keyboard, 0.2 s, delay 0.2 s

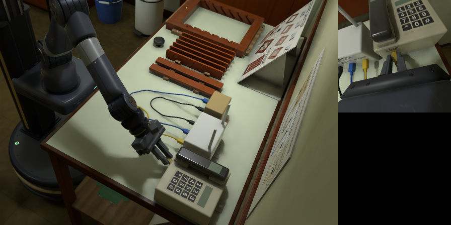R 81 872 566, 66 67 -33, -45 0 -89, 15. Base. Camera 923, 8 75 66, 99 -10 0

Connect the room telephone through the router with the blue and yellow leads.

> z17
